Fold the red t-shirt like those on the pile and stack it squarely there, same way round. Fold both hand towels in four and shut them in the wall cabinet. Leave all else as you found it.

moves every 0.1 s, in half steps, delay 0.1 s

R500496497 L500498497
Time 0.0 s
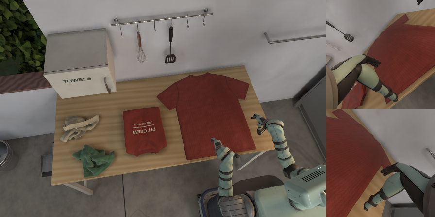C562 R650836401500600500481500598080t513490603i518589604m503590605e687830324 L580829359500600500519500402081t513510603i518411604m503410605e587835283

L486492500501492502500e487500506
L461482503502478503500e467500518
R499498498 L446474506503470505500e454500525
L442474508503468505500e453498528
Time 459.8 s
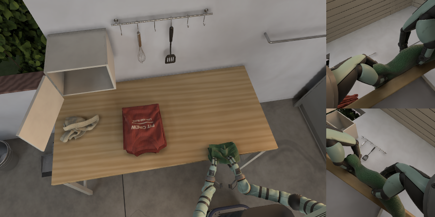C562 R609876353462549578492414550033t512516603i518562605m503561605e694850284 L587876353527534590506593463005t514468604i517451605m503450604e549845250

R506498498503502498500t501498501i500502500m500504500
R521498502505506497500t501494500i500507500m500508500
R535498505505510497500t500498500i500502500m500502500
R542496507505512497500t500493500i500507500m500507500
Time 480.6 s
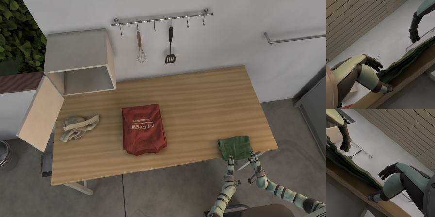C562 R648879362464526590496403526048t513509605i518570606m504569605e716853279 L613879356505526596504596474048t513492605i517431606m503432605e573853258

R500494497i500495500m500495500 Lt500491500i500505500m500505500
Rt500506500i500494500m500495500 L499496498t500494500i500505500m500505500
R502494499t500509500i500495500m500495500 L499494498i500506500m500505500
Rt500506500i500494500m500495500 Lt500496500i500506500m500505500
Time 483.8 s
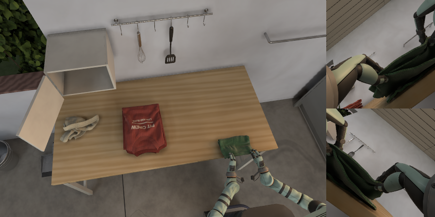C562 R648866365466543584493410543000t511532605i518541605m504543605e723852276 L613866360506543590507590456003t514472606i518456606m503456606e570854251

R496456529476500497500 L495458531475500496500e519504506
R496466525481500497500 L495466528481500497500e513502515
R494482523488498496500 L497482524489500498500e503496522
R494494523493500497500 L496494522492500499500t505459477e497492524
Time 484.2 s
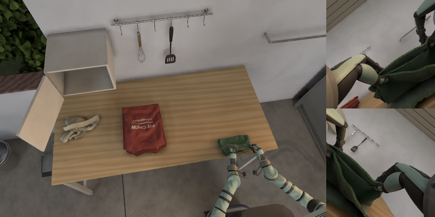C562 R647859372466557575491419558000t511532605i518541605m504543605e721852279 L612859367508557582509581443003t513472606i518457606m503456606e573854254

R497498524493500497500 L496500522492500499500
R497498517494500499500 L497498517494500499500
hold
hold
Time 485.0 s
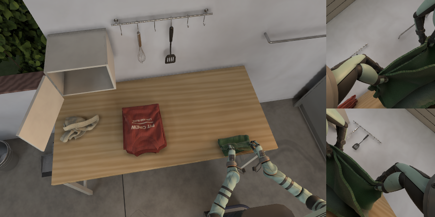C562 R646859376467560573490421561000t511532605i518541605m504543605e720851282 L611859371508560579510579439003t513472606i518457606m503456606e572852258

hold
R498484521494500499500 L497484517494500499500
R494470543486500498500 L494470536486500498500
R491466553483500497500 L494466543483500497500
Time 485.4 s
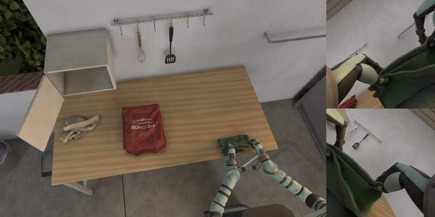C562 R645856381467564570490424564000t511532605i518541605m504543605e719848288 L611856374509564576510576436003t513472606i518457606m503456606e569850263

R491470553483500497500 L492468545483500497500
R491480550483500497500 L493474542484500499500
R493488549485500496500 L493482542484500499500
R494492551486500498500 L493486542483500497500
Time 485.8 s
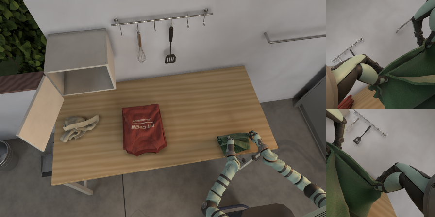C562 R643853392469573561488433573000t511532605i518541605m504543605e717841300 L609852384510573568511567427003t513472606i518458606m503456606e565842276

R493494546487500499500 L494490536486500498500
R498500514497500500500e495486518 L497496507497500500500
R504504478507500500500 L503504473508500501500e509524472
R509506460513500501500 L508506455514500502500
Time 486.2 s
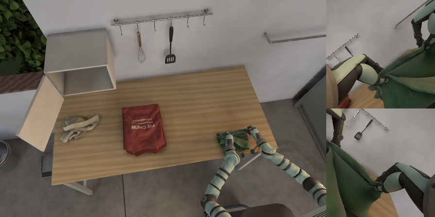C562 R643854396469575559488435575000t511532605i518541605m504543605e716839304 L609853387510575566512565425003t513472606i518458606m503456606e565841279

R509508457514500502500 L507508454516500501500
R507516458517500503500 L506518457516500501500
R506526459518500505500 L506528457517500503500
R507530458518500505500 L508532455519500503500
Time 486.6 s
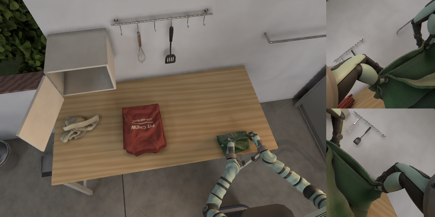C562 R644857388467566568489426567000t511532605i518541605m504543605e716846293 L610856377509566574511573433003t513472606i518457606m503456606e569848267

R507530458518502502500e493528444 L508532455519500503500
R508528463516502501500e492522454 L506532459517500503500e526522450
R507528468514500502500e494516463 L503532466514500502500e505510469
R505530472514500502500 L504532471514500502500e498504480
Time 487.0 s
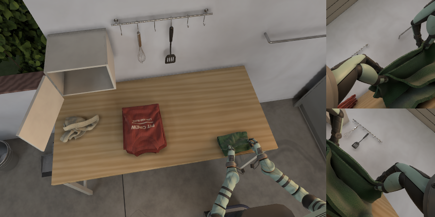C562 R646863380467558574491420559000t511532605i518541605m504543605e715851284 L611863370508558581509581442003t513472606i518457606m503456606e574853257

R503530473516500501500 L504532471514500502500
R504524478513500501500 L503526476511500502500
R505520482510500500500 L503522481510500500500e498502494
R504518485510500500500 L503522483508500501500e500502497
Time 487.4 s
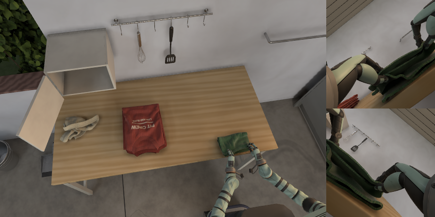C562 R646870375466550580492414551000t511532605i518541605m504543605e715852279 L612870365507550586508586449003t514471606i518457606m503456606e573854253

R502516486508500501500 L501518484508500501500e497498502
R500508490506500501500 L500508490e495498503
L499502496503500500500e497498502
Le498500501
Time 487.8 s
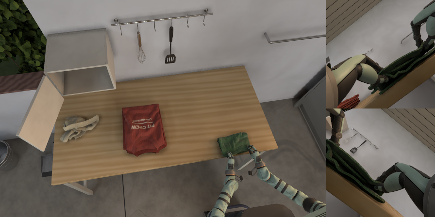C562 R646873373466546582493412546000t511532605i518541605m504543605e716852279 L613873363506546588508588453003t514471606i518457606m503456606e573854253

hold
hold
R502496499t506534482i497480489m500489494 L499494498t504464481i497522488m501512493
R501492502t503521492i498490495m500494497 L500490500t501476491i498512494m501507496
R501490502t502502499i499505500m499504500 L498490501t499496498i499497499m500497499
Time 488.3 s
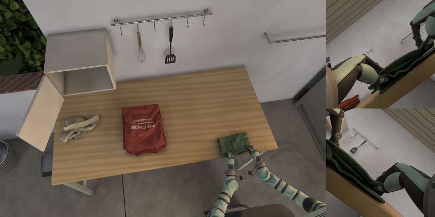C562 R646873373466546582493412546000t511532605i518541605m505543605e716852279 L613873363506546589508588454003t514471606i518457606m504456606e573854253

R501488502t501497500i500510501m498505500 L498490501t498499499i500492500m497496499
R500490503t502497499i500508499m499505499 L498488501i502495499m498495499
R498490501t502496499i500507499m499504499 L500488500t499500499i502496499m499495499
R500490500t501496499m500504500 L500490500t499502499i502495499m499493499
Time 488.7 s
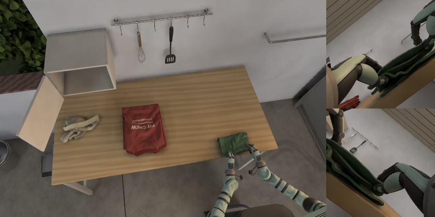C562 R646871374466546582493412547005t512530605i518549606m504548605e716852280 L612872363506546589508588454009t513472605i517450606m503451605e573854253

R500490500t500497500i500503501 L498490501t499503498i501495499
R504490485503500500500t499494501i500505501m500506501 L501490492t499507499i500495500m500495500
R505492462504500502500t499496500 L504492475503500500500t500504500i499498501m501498501
R508494448504500502500t500493500i500506500m500507500 L506492464506500501500t500508501i499495501m501495501
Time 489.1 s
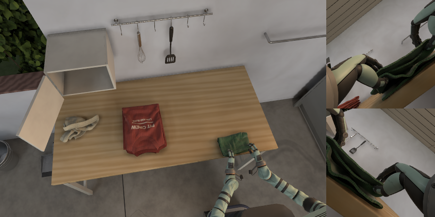C562 R647870372466545582493411546016t513525605i518554605m503554605e718853277 L612870362506546589508588454019t512476604i519444605m503444605e573854251

R509494447506498501500t500496500i500504500m500504500 L506492464506500501500t500503501
R506502464t500495500i500504500m500504500 L504502478506500501500t500507501i500493500m500493500
R500516490503500500500t500499500i500501500m500501500 L501516494t500502500i500497500m500496500
R497522502t500495500i500504500m500505500 L499522506t501505500i500496500m500496500
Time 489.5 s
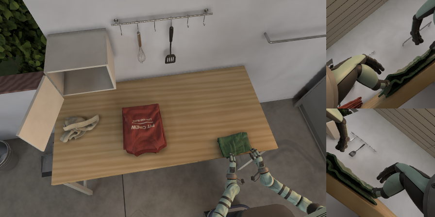C562 R648870363465543583493410543027t513520605i518560606m503559606e720854272 L613870356506542590507590457031t512482605i518438605m503438605e572855248

R496522505503500500500t500498500i500502500m500503500 L499524508503500500500t501500500i500499500m500499500
R498520504t500494500i500505500m500505500 L499522506t500506500i500496500m500496500
R497520502503500500500t500499500i500502500m500502500 L500522503t500501500i500499500m500498500
R497520502t500494500i500505500m500504500 L500522503503500500500t500506500i500495500m500495500
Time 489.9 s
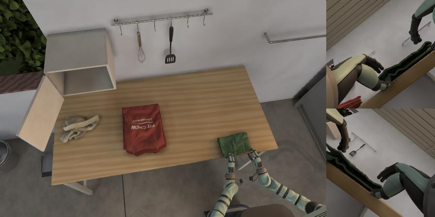C562 R648875365465541584494409541034t512516604i518563606m503563606e718853275 L613876358506541591507591459038t513485605i518435605m503435605e573854252

R498520504503500500500t500490500i500509500m500509500 L499522506t500510500i500491500m500491500
R498514514t500485500i500514500m500514500 L498516514t500515500i500485500m500486500
R495506528t500482500i500517500m500517500 L495506528t500517500i500484500m500484500
R495500538i500513500m500513500 L494502533
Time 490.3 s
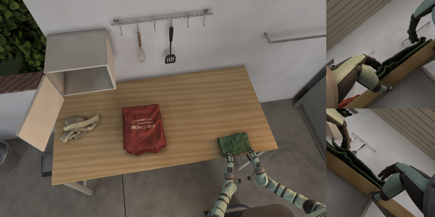C562 R647880368465539585494408540056t512505605i518574606m503574606e714853279 L613881361506540592506591460060t512496605i518424606m503424606e574853258

R494500541t500492499 L495500535
R495506528 L496504525
R498514511 L497512509
R498520504t500503501 L498516501
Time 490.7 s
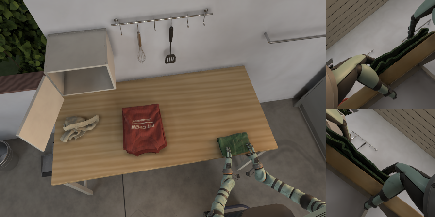C562 R646881375465539585494409540080t513491603i518585606m503584606e710851285 L612882368506540592506591460079t513506604i518415606m503415606e576851263

R500522500 L500518500
R503514491t500502501 L504512492
R504504478 L503504481
R505498469 L503498473m500502500
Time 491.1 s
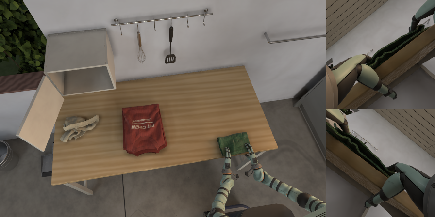C562 R646885374465539585494408540079t513493604i518585606m503585606e708851286 L612885367506540592507591460080t513506605i518414605m503414605e577851265

R506498467m500499499 L505498472
R506498467i500499499 L505498472i500503500m500503500
R504498468 L505498472m500503500
R504498468i500499499m500498500 L503498473m500503500
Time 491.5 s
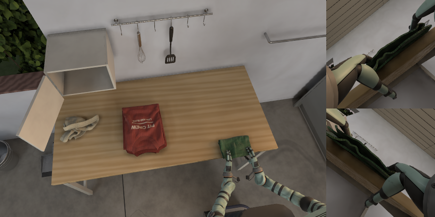C562 R647886367465540585494409540078t513494605i518585605m503586605e713853279 L613885361506540591507591460079t513506605i518414605m503414605e576853258

R505498469 L503498473i500503501m500503500
R504498478i500499500 L502498479m500503500e492500491
Le493498500
Ri500499501 Lm500503500
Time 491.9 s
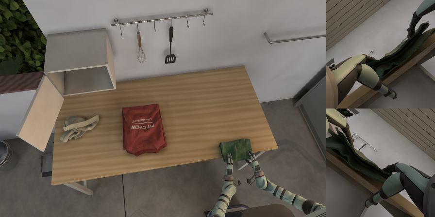C562 R648886362465540585494409540078t513494605i518585604m503585605e715854276 L613885357506540592506591460079t513506605i518415605m503415605e575853255

Rm501498501 Li499503501
hold
Lm500503501
hold
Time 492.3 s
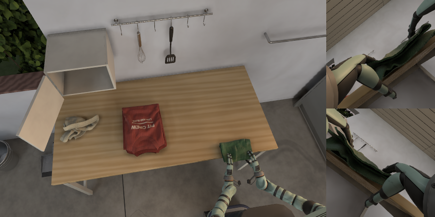C562 R648886362465539585494408540078t513494605i518585605m504585605e715854276 L613885357506540592506591460078t513506605i517415605m503415605e575854255

R500494500t500502500i500498500m500499500 L499496498503500500500t500498500i500502500
R500484503506500501500t500507501i500494501m500497500 L498488501506500501500t500492501i500505501m500504500
R499478506508500501500t500501500i500499500m499500500 L498480504508500501500t500499500i500501500m500501500
R499476508508500501500t500508501i500494501m499497500 L499476506508500501500t500491501i500507501m500503500
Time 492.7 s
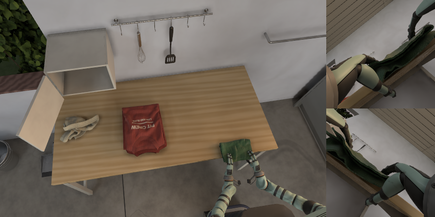C562 R648883363465537586494407537071t513498605i518581606m504583605e715853276 L613883357506536593506593463071t513501605i518418606m503417605e574853256

R499480506510500500500t500498500i500500499m500499500 L500480503510500500500t500502499i500500499m500501500
R500488500513502501500t500504500i500497500m500498500 L500488500511500502500t500497500i500501500m500502500
R499494498514502502500t500513501i500492501m500495500 L502494499514500502500t501483500i500510501m500507500
R499496498514502502500t500500499i500497500m500496500 L502496496514500502500t502466497i500522500m500513499
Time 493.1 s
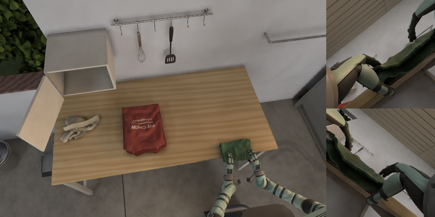C562 R648881364465528589495404529064t513502606i518578606m503581605e713853278 L613881358505528596504596471064t513497605i518421606m503420605e575853258

R499496496511502502500t500502499i500497500m500495500 L502494496511500502500t501471497i500519500m500511499
R499494496t500495498i500500499m500495500 Lt499511499i500494499m500501500
R500492497t500503499i500497500m500495500 L500492497t499517500i500492499m500502500
R500492497t500502500i500497500m500495500 L500492497t499502500i500507499
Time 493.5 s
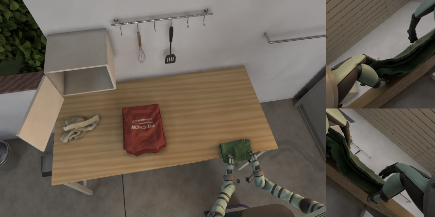C562 R647880363466524591497403524058t513503605i518574606m503575605e711853278 L613880358505524597504597476045t513486605i518429606m503428605e576853259

R500492497t500508500i500492500m500492500 L499492498t500499499i500505499m500502500
R502492499t500504500i500497500m500495500 L499492498t500498500i500501500m500505501
R502492499t500508500i500493500m500492500 L500492497t500499500i500500499m500505500
R500492497t500510500 L500492497i500505500
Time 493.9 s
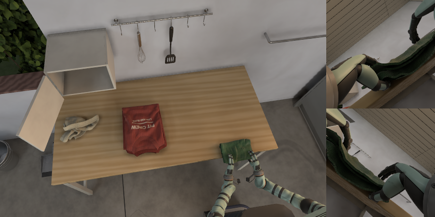C562 R647879363466524591496403524046t513509605i518568606m503568605e712853278 L613879358505524597504597476039t513484604i518433606m503433605e575853259

Rt500504500i500495500m500495500 Li500505500m500505500
R499496498t500503500i500495500m500495500 Lt500498500i500501500m500501500
Rt500504500i500494500m500495500 L502496499t501483496i500510498m500506499
Rm500495500 Lt503470489i500519494m500510497
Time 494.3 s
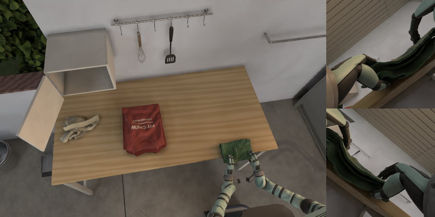C562 R647878363466524591497403524033t513515605i518561606m504561605e712853278 L613878358505524597504597476029t513480604i518439605m503437605e575853259

R502496499t500505500 Lt504465485i499523492m500513496
Rt501510498i500492498m500496499 L499496498t503476489m500511497
R500496497t502522493i499484495m500492497 Lt501485494i499513496m500506499
Rt502525491i499481494m500490497 Lt501492497i500509498m500503500
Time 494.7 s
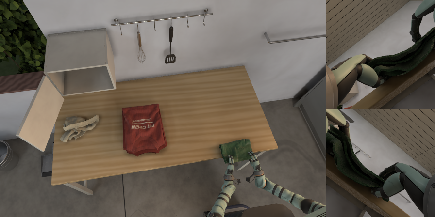C562 R647878363466524591497403524016t514526603i518553604m504556604e712853278 L613878358505524597504597476008t514465601i517446604m503445603e575853259

Rt501513496i500490498m500494499 Lt500496499i501507499
Rt500507499i500493499 Lt500498500i501506499m501502500
Rt500505499i500494499 L500496497t499500500i500505499
Rt500507498i500493498m500497499 Lt498507503i500497501m500500501
R500496497t500509497i500491497m500496499 Lt499502501i500501500
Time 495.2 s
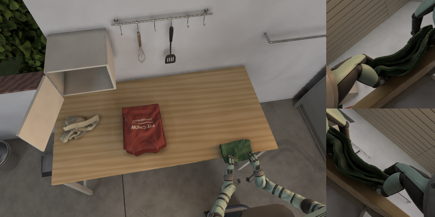C562 R647878363466524591497403524009t514529603i518550605m503552604e712853278 L613878358505524597504597476011t514468602i518446605m504444604e575853258

Rt500506498i500493498 Lt500490497i500507498m500503499
Rt500504499i499495499m500498500 L502496499t502477491i500516495m500508497
R500496500t500506498i499494498m500497499 Lt503474488i499517493m500509496
Rt501516494i499487495m500494498 Lt504471484i499520491m500510496
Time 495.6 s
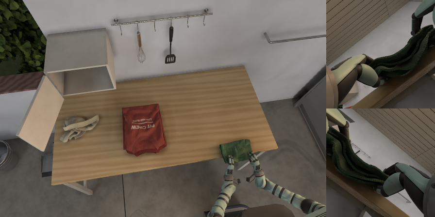C562 R647878363466524591497403524009t514528603i518550605m503551604e713853278 L613878358505524597504597476010t513468603i518447605m503446604e575853258

R500496497t502526488i499481491m501491496 L500496497t504471484i499521491m501510496
R500496497t503529485i499479489m501490495
Rt503529484i499478489m501489495 L499496498t504471483m501510496
Rt503529484 Li502521491
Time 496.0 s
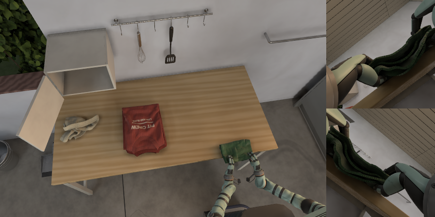C562 R647878363466524591497403524006t514531603i518549605m504550604e713853278 L613878358505524597504597476006t512466603i515448604m504447604e575853258

R500496497t503529484 L500496497m500511496
Ri499477489m500489495 L500496497
Rt504530484 Li499522490
Ri499476488m499488495 Lt504470482
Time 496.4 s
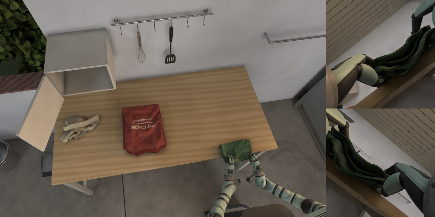C562 R647878363466524591496403524005t514531603i518549605m505549604e713853278 L613878358505524597504597476006t513466603i518448604m503448604e575853258

hold
Rt503531483i498476488
Ri498475488m501488495 Lm501511495
Rm502488494
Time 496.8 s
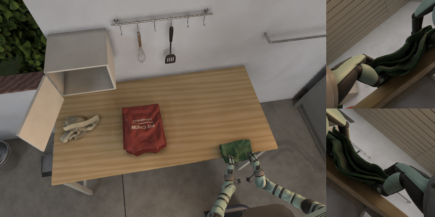C562 R647877363466524591496403524005t514530603i517548605m502548605e713853278 L613878358505524597504597476006t514467603i520449604m504448604e575853258

Rt504532482i499475487
Rt504533482i499475487m502488494
hold
R500490500 L500488500
R500478503497500500500 L500476503497500500500
R499468506496500498500m502487494 L498470504496498501500
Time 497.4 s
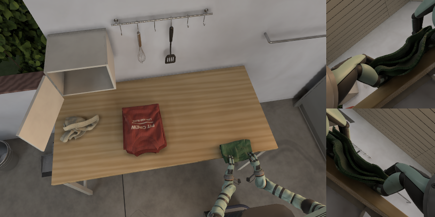C562 R647876363466524591496403525005t514530603i517548606m502547605e714853277 L613876358505524597504597476006t515467603i520449604m504448604e574853257

R499466506497500500500 L500468503496498501500
R499462508497500500500t504534481i498474486 L499462508
R498456514497500500500 L497456517497500500500
R497452519497500500500 L497454519
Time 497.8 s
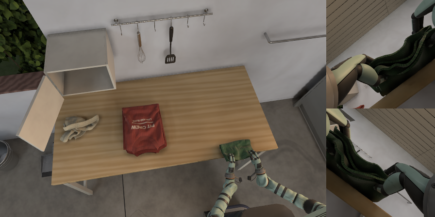C562 R647869365466527590495404527004t514530604i518548606m500546605e717853278 L613869360504527596504596473006t515467603i520449604m504448604e572853255

R497452519497500500500 L497452519497500500500
R497452519 L497450519
R498450521498500501500 L497452519497500500500e495496511
R497448524497500500500 L497450524
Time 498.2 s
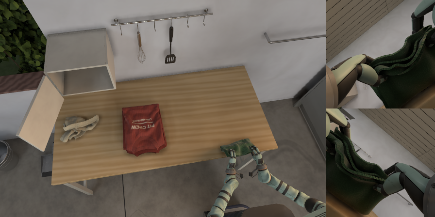C562 R646859370466529589495405529004t514530604i518548606m500546605e719852280 L612859365504530595505595470006t515467603i520449604m504448604e571853256

R495444528497500500500 L495444528498500501500
R495442531 L496440529497500500500t503469482
R495440531498500501500 L495438531
R495440531497500500500 L495440531497500500500
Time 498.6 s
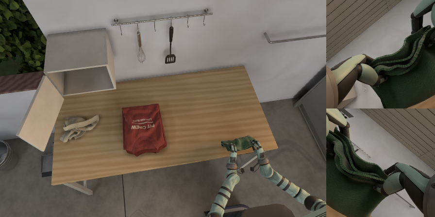C562 R645849376466531589495405531004t514530604i518548606m500546605e718851282 L611849371504532595505595468006t515467603i520449604m504448604e572852258

R495438531497500500500 L495440531e500490532
R496452522 L496452522e487486534
R499476508 L497476509e491492518
L500492500e499498506
